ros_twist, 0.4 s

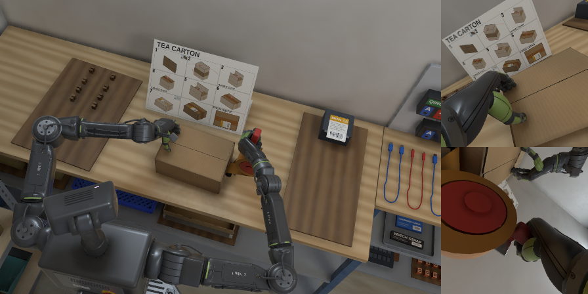R 553 -380 248, 98 -16 -8, 16 99 0, 0, tips 0 51 116, 19 31 78, 5 41 79, -9 28 77, -19 28 76. L 527 -84 123, 1 -24 -97, -99 11 -4, 68, tips 15 -6 125, 21 -88 125, 4 -88 125, -12 -89 121, -27 -91 109. Base. Camera -348 -345 1582, 52 5 -85, 20 -98 7

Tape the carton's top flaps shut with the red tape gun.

right_twist: {linear: {x: 0.007, y: 0.051, z: 0.064}, angular: {x: -0.23, y: 0.02, z: 0.02}}
right_gripper: {position: 0.000}
right_thumb: {thumb_x: 0.000, thumb_y: 0.000, thumb_z: 0.000}
right_index: {index_x: 0.000, index_y: 0.000, index_z: 0.000}
right_middle: {middle_x: 0.000, middle_y: 0.000, middle_z: 0.000}
right_ring: {ring_x: 0.000, ring_y: 0.000, ring_z: 0.000}
right_little: {little_x: 0.000, little_y: 0.000, little_z: 0.000}
left_twist: {linear: {x: 0.000, y: 0.000, z: 0.000}, angular: {x: 0.00, y: 0.00, z: 0.00}}
left_gripper: {position: 0.066}
left_thumb: {thumb_x: 0.000, thumb_y: 0.000, thumb_z: 0.000}
left_index: {index_x: 0.000, index_y: 0.000, index_z: 0.000}
left_middle: {middle_x: 0.000, middle_y: 0.000, middle_z: 0.000}
left_ring: {ring_x: 0.000, ring_y: 0.000, ring_z: 0.000}
left_little: {little_x: 0.000, little_y: 0.000, little_z: 0.000}
cmd_vel: {linear: {x: 0.000, y: 0.000}, angular: {z: 0.000}}
